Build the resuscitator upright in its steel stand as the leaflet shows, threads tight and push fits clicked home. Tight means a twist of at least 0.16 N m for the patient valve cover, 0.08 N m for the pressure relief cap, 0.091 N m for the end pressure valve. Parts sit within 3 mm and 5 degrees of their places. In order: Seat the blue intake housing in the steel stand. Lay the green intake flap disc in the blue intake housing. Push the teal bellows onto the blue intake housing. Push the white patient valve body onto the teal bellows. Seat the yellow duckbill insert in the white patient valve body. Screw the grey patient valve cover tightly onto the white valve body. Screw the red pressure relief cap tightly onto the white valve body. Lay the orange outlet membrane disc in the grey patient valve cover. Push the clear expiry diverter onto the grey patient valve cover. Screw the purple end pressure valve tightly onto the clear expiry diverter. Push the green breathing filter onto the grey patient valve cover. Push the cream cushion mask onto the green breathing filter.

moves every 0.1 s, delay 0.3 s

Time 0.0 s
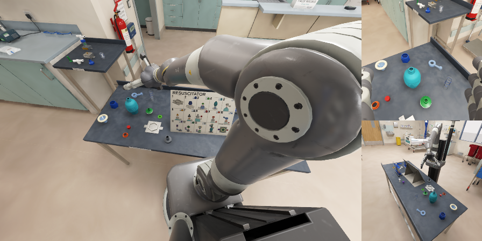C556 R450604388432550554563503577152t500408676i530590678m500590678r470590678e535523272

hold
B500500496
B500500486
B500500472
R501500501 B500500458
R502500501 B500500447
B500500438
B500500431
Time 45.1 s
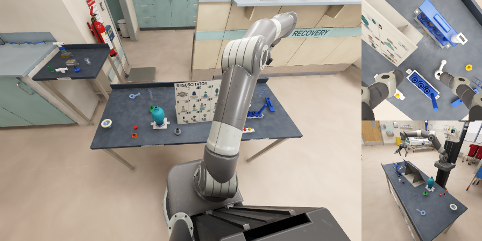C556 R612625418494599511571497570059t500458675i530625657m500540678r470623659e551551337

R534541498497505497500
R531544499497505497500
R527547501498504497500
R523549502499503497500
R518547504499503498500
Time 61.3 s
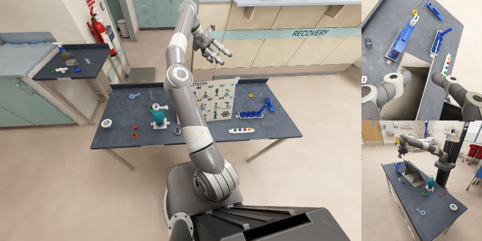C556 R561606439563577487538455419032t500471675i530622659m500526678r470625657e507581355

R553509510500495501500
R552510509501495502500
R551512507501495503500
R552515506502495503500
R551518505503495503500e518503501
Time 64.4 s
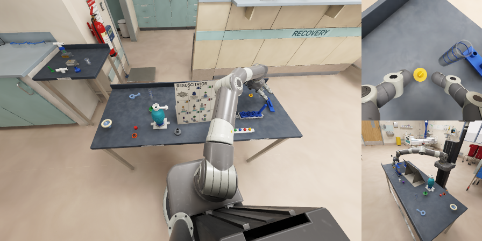C556 R658677451543584533568494427032t500471675i530622659m500526678r470625657e559597362

R501507500
R503515500
R504523500
R505525500t500503500i500503497m500497500
R504522501501499499500t500504500m500496500
R503515502
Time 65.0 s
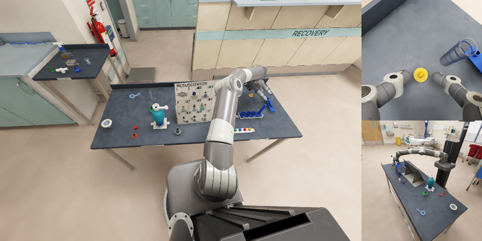C556 R659682451543584533568494427032t500471675i530622659m500526678r470625657e561600362

R501507500500500500500t500504500i500503497m500496500
Rt500504500m500496500
R500499500m500496500
Rt500504500m500496500
Rt500504501m500496501
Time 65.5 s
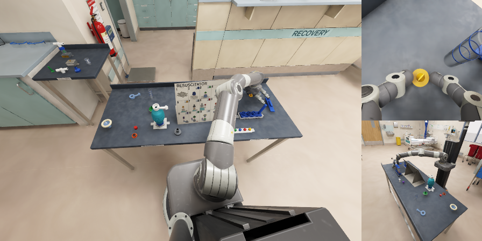C556 R661690452543584534569494428023t500475675i530621660m500522678r470625657e563605362

Rm500496501
Rt500504500m500495500
Rt500505500
Rt500503499m500495498r500499501
Rt500505498i500501499m500491496r500494505
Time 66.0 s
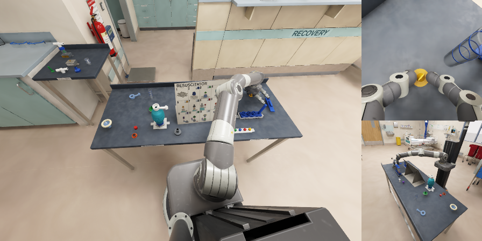C556 R661690452543584534569494428012t500480676i530621661m500516679r470625657e563605362

Rt500507497i500496503m500487495r500493506
Ri500493506r500492506
Rt500507497i500493505r500492506
Ri500495503r500492506
Ri500496503r500492505
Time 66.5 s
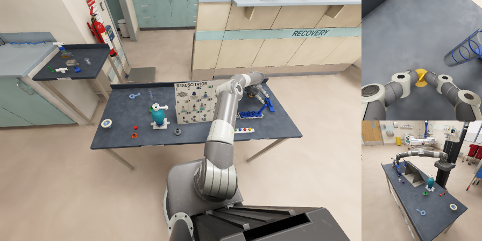C556 R661690452543584534569494428008t500483676i530616664m500514678r470619661e563605362

R500498500i500493504r500492505
R500489500r500492505
R500478500i500497502r500492505
R499468500i500496502r500492505e494487499
R499467499r500493503
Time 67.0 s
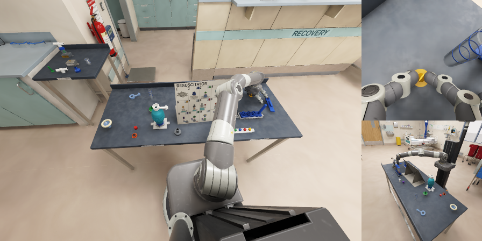C556 R661690452543584534569494428008t500483675i530606671m500514678r470607670e562604362

R500478500i500498501
Ri500497501r500497501
R501500500
hold
R500496500i500496501r500498501
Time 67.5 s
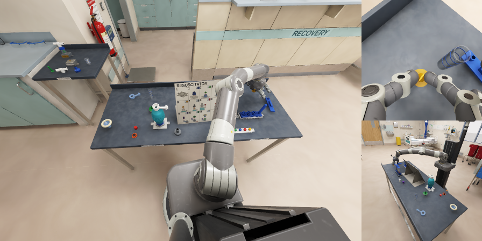C556 R661676452543584534569494428008t500483675i530601674m500514678r470597675e561598362

R500481500
R500463500
R498454498
R496454497
R489454496500497500500
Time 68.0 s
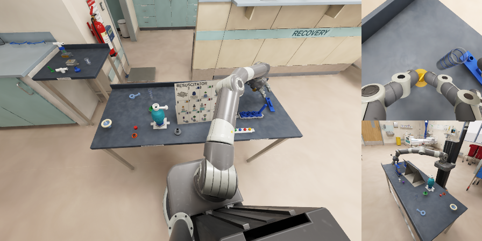C556 R661670452543584534569494428008t500483675i530595676m500514678r470595676e560594360

R481452494500493500500
R472454494500490500500
R466459496499488500500
R461464498499485500500
R458467499499484500500
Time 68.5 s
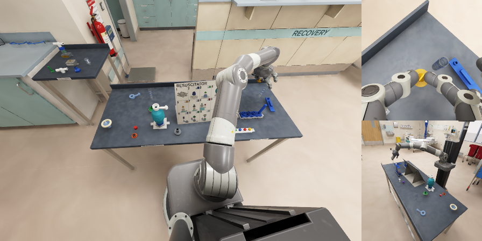C556 R656647450542583537572494431008t500483675i530595676m500514678r470594676e556581357

R455471499499483501500
R454475499500482501500
R455479499500481501500
R455482498499481501500e490478480
R456485498499481501500
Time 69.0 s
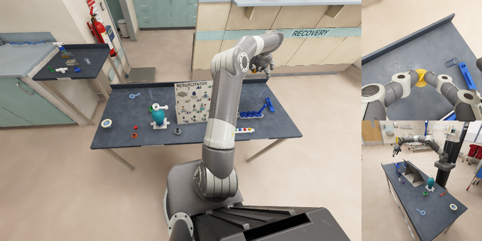C556 R634627449530583546589493454008t500483675i530595676m500514678r470594676e545560346

R457486498500481501500
R460487496500482500500
R460489495499482500500
R459491496499481501500
R461492495500481501500
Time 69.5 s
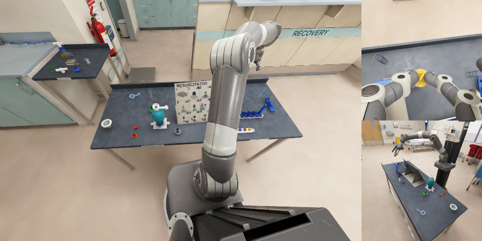C556 R607616447510583555599493492008t500483675i530595676m500514678r470594676e539545332

R462493494500481501500
R461494493499481501500
R462494493499481501500
R463494492500481501500
R463496490500481500500
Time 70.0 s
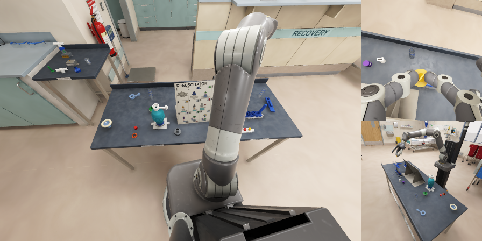C556 R586612445492583555597493524008t500483675i530595676m500514678r470594676e539539325

R463496490499481500500
R463497490499481501500
R464498489499481501500
R464498488500481500500
R463498487500481501500
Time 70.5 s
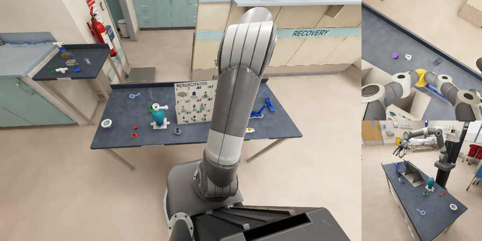C556 R565610440473584548582493557008t500483675i530595676m500514678r470594676e539536320

R464499486499481501500
R465500486499481500500
R464500485499481500500
R463501483499481501500
R464501482500481501500
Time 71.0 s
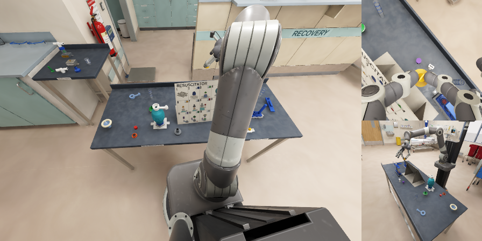C556 R542609431457584533553494585008t500483675i530595676m500514678r470594676e538535317

R465502481500481500500
R464502480499481500500
R464504479499481500500
R465505477499481500500e491499499
R464505475499481500500
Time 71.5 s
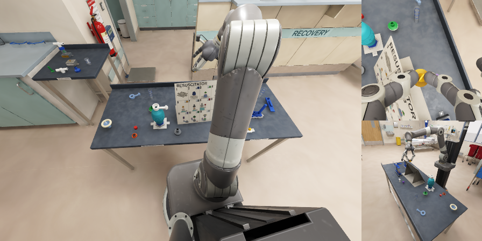C556 R522609421448584515519494598008t500483675i530595676m500514678r470594676e536534316

R463506474500482500500
R463507473500482500500
R463508470499481501500
R463511468499481500500
R463513466499482500500
